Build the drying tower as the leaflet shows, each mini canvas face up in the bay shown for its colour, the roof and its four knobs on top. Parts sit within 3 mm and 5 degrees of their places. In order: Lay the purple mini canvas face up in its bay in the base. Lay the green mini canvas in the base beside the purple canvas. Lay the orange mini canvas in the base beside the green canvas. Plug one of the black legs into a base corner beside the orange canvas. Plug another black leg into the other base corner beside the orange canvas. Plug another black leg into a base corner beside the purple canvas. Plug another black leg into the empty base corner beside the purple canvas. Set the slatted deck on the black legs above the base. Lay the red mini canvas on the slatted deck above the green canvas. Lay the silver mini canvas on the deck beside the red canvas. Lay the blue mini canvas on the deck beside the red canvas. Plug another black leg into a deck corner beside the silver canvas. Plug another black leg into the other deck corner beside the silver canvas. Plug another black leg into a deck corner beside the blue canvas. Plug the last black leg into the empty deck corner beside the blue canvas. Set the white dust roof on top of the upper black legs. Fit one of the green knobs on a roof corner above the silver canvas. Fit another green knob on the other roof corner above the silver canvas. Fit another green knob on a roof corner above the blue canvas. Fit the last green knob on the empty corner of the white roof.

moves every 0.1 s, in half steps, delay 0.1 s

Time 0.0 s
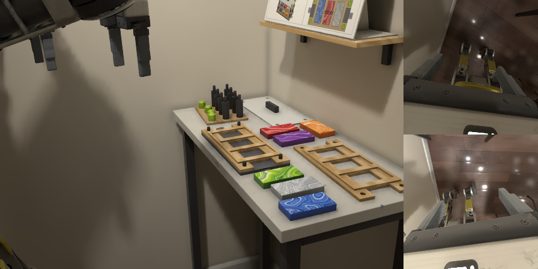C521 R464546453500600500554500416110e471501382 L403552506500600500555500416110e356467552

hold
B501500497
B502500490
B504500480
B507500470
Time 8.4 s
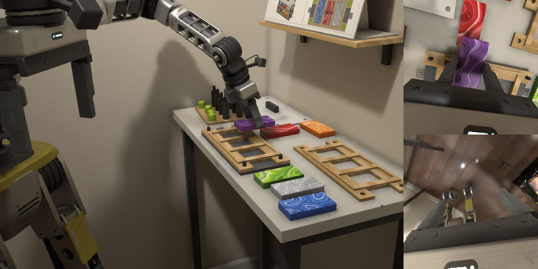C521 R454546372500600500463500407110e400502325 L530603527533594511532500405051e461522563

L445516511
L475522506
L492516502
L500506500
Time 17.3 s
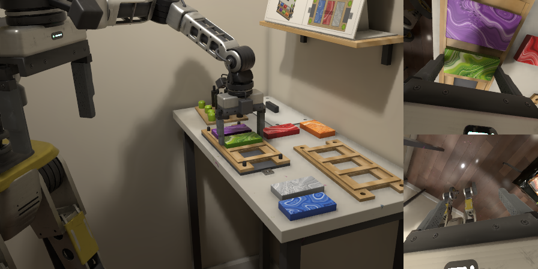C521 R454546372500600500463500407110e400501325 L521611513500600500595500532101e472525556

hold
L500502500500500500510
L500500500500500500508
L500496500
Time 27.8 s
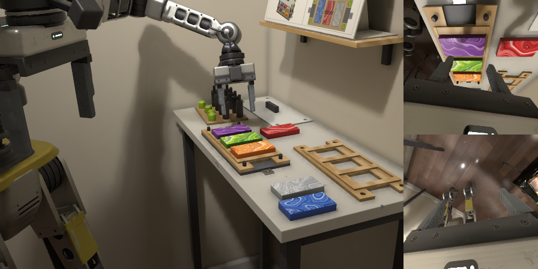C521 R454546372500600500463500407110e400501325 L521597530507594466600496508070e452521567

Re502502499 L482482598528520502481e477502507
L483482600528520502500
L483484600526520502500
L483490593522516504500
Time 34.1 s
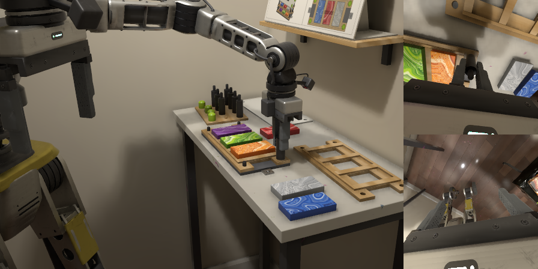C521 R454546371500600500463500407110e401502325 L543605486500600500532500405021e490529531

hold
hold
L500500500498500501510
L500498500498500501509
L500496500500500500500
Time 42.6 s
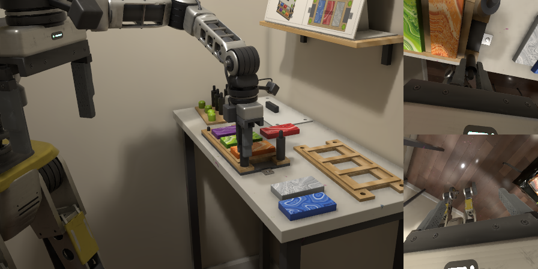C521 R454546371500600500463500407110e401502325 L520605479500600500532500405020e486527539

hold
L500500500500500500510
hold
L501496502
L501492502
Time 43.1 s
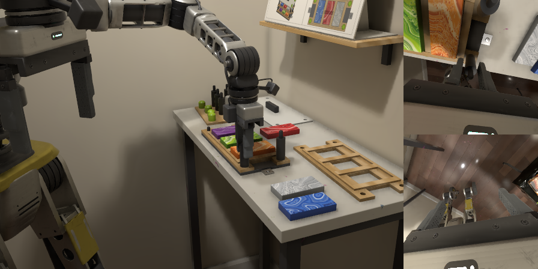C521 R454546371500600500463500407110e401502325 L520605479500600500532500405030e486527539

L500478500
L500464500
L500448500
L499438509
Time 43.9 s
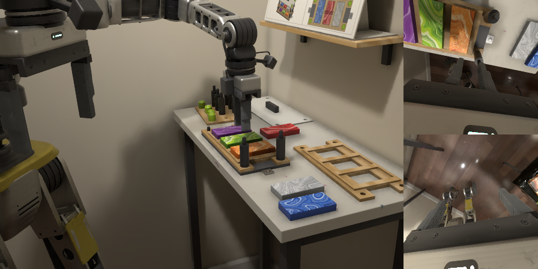C521 R454546371500600500463500407110e401502325 L520590487501600500532500405030e481522547

L490500604
L490500604
L490500604
L490500604
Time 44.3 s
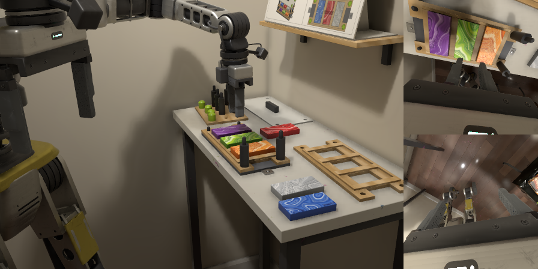C521 R454546372500600500463500407110e401502325 L518590507501600499532499405033e466522560

L490500604501500502500
L490500604
L490500604
L490500604
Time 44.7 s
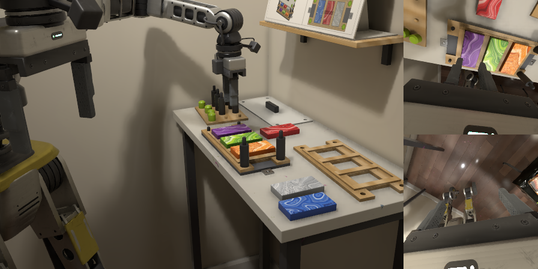C521 R454546372500600500463500407110e401502325 L516590533500600499531499405033e453521567

Re500500500 L490500602e460504512
L490500602
L490500604
L490500604
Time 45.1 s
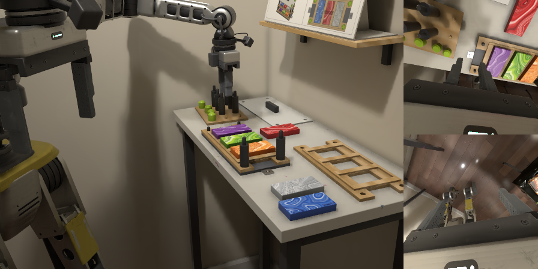C521 R454546372500600500463500407110e401502325 L514590556500600499532499405033e444521570

L492504597
L493508586
L495516558
L496522528
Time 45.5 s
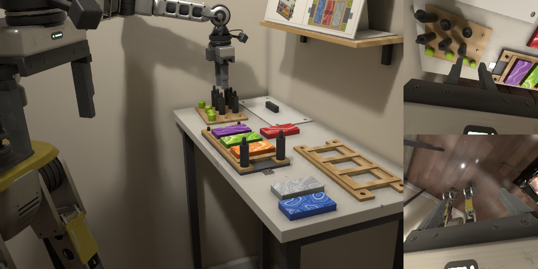C521 R454546372500600500463500407110e401502325 L512590578500600499532499405033e442521571

L499514511
L501504502502500499500
hold
hold
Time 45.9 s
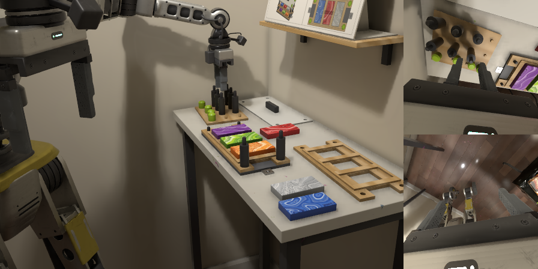C521 R454546372500600500463500407110e401502325 L511593581500600500531500405033e442521571

L500510500
L499520498
L499536498
L500546500
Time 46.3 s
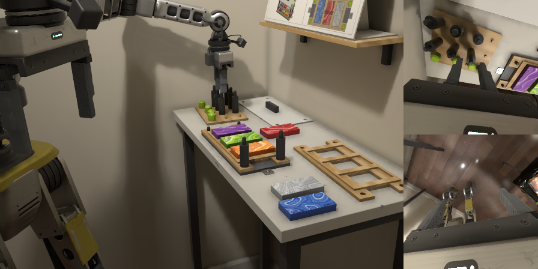C521 R454546372500600500463500407110e401502325 L511596581500600500531500405033e443521570

L500546500
L500538500
L500526500
L500514500
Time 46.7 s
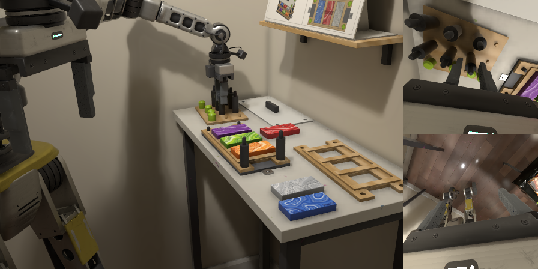C521 R454546372500600500463500407110e401502325 L511605581500600500531500405033e446521569

L500506500
hold
hold
L500500500500498500479
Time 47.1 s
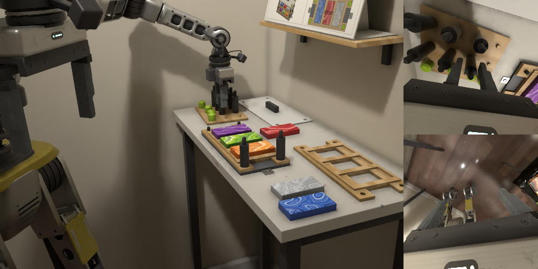C521 R454546372500600500463500407110e401502325 L511607581500600500531500405033e447521569

hold
hold
hold
L500498500
L500486500
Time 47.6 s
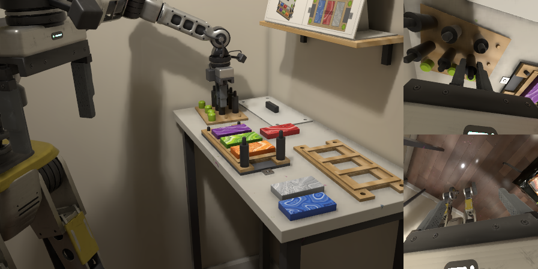C521 R454546372500600500463500407110e401502325 L511607581500600500532500405021e447521569

L503472495
L507466477
L515468455
L522478435
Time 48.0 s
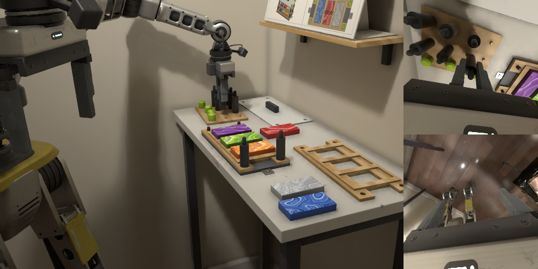C521 R454546372500600500463500407110e401502325 L512601578500600500532500405021e445521570

L527486418
L530488413
L530490413
L526498423
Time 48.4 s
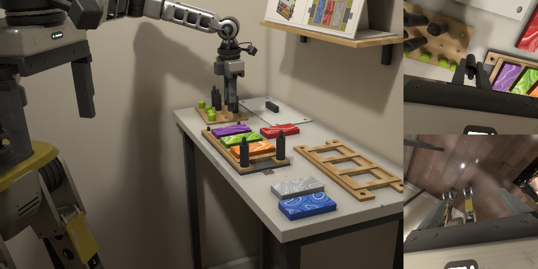C521 R454546372500600500463500407110e401502325 L518598562500600500532500405021e449521568

L523506434
L514514458
L505518482
L501512496
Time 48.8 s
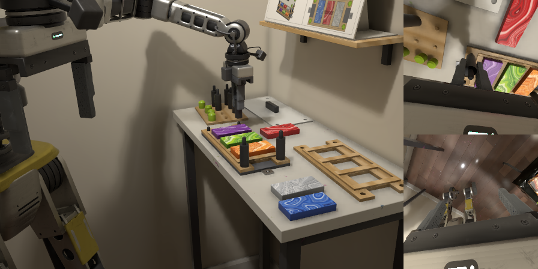C521 R454546371500600500463500407110e401502325 L522600548500600500532500405021e456522566

hold
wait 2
L501504502
L501508502501502497500
L500510500
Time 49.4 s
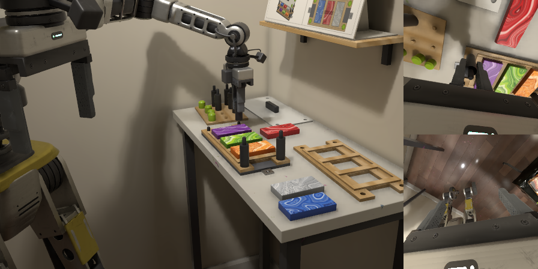C521 R454546372500600500463500407110e401502325 L523601548500600500532500405021e457522565

L500508500
L500508500
L500510500
L500510500
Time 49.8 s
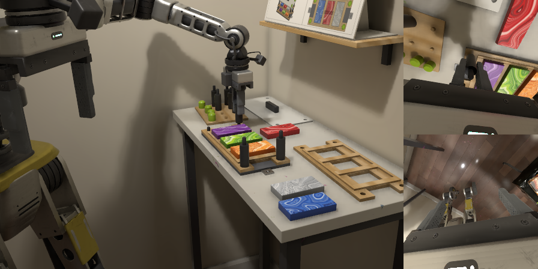C521 R454546371500600500463500407110e401502325 L522603548501600500532500405021e457522565

L500508500
L502508499
L502508499
hold
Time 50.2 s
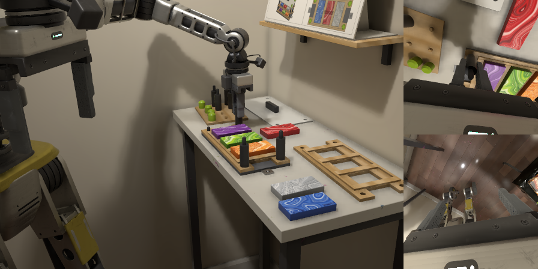C521 R454546371500600500463500407110e401502325 L522605548501600500532500405021e458523565

L500504500
hold
hold
L500502500500500500510
L500500500500500500509
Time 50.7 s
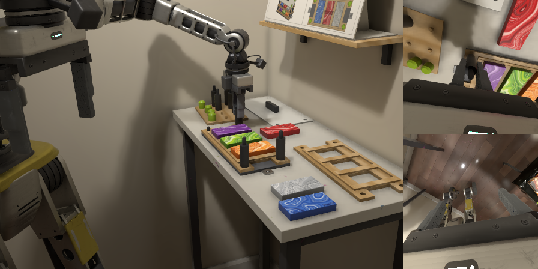C521 R454546371500600500463500407110e401502325 L522605548501600501532500405021e458523565

L500496500
L500492500
L500484500
L500470500
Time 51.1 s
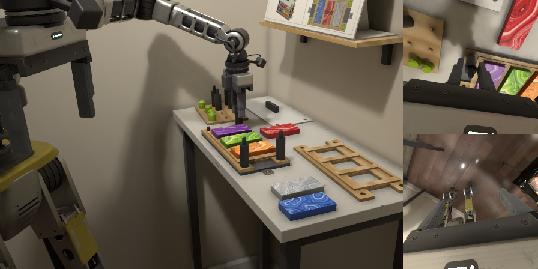C521 R454546371500600500463500407110e401502325 L522604548501600501532500405030e457523565

L500452500
L499440504
L501448523500496500500
L502466546500490500500
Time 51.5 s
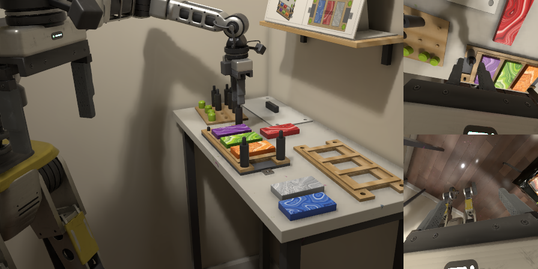C521 R454546371500600500463500407110e401502325 L523593548501600501532500405030e455521566

L501484569500486500500
L498494587500482500503
L498498593499480503500
L499500592499480503500
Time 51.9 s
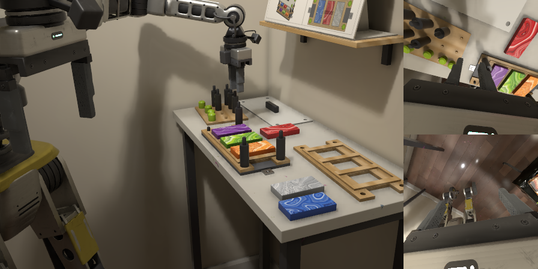C521 R454546372500600500463500407110e401502325 L522590565501600500543500410033e451521568

L501504585500482500500
L500510573502486499500
L500516546502492499500
L500520521502496499500
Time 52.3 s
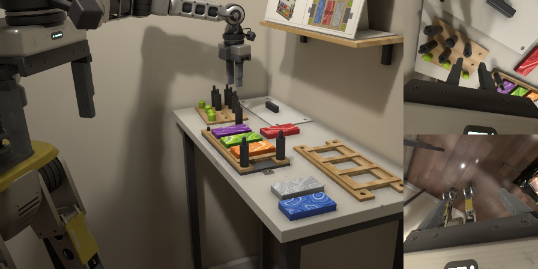C521 R454546372500600500463500407110e401502325 L522591582500600500554500416033e453521567

L500514506
hold
hold
hold
L500508500500498500500
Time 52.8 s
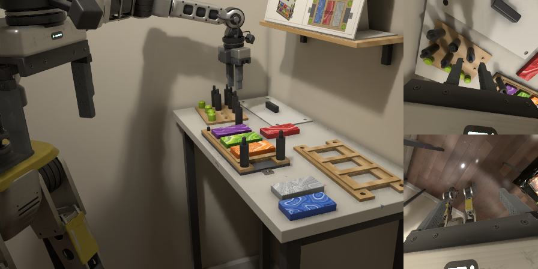C521 R454546371500600500463500407110e401502325 L522594584500600500555500416033e454521566

L500520500498498501500
L500536500
L500546500
L500546500
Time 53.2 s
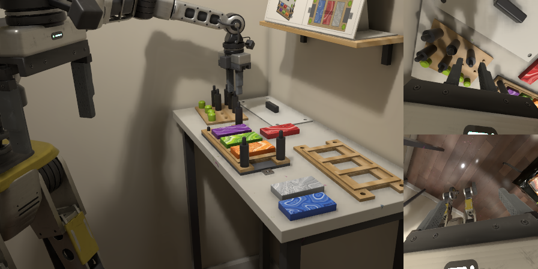C521 R454546371500600500463500407110e401502325 L522598584500600500555500417033e456522566

L502538499
L502524499
L500514500
hold
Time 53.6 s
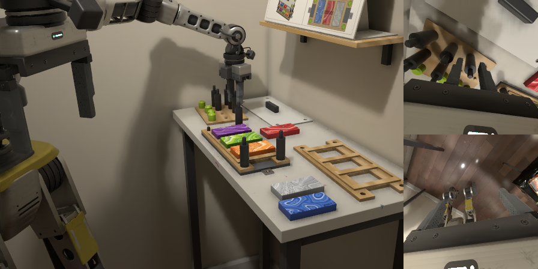C521 R454546372500600500463500407110e401502325 L523607584500600500555500417033e459524564

hold
L500500500500500500480
hold
hold
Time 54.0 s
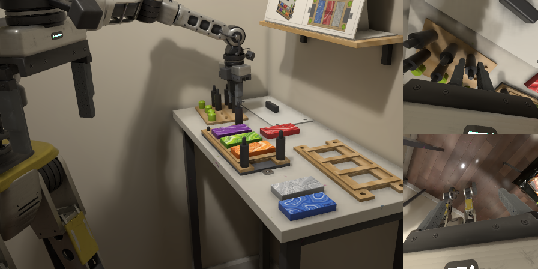C521 R454546371500600500463500407110e401502325 L522607584500600500555500417021e459524564

hold
L500498500
L500486500
L498472494500500500490
L488466474
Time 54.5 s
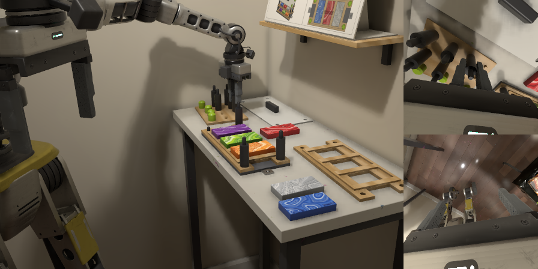C521 R454546372500600500463500407110e401502325 L522605584500600500555500417020e458524564

L475468453
L465478434
Re500500500 L458488419e449492518
L456492413
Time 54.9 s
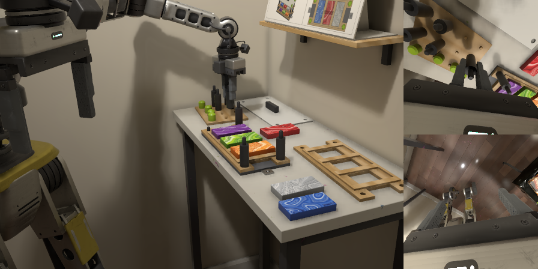C521 R454546372500600500463500407110e401502325 L516599572500600500555500417020e450520568

L456494411
L454494414
L457494415
L459500421
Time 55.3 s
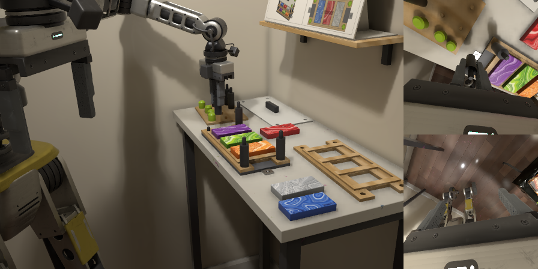C521 R454546372500600500463500407110e401502325 L506597553500600500555500417020e441519571

L464506432
L478514457
L490518482
L498514494
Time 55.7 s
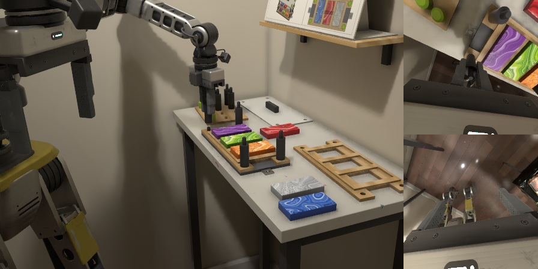C521 R454546371500600500463500407110e401502325 L500600540500600500555500417020e440518571

hold
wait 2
L500502500
L499504498
L499506498
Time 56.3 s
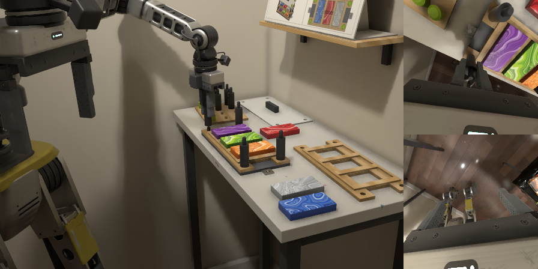C521 R454546372500600500463500407110e401502325 L500601540500600500555500417020e441518571

L502508499
L503510501
L500510500502500499500
L500508500
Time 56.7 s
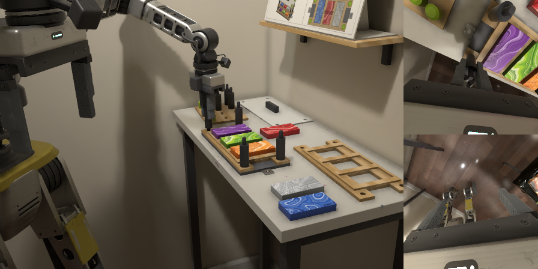C521 R454546372500600500463500407110e401502325 L500603540500600500555500417020e442518571

L500508500
L500508500
L500508500
L500506500
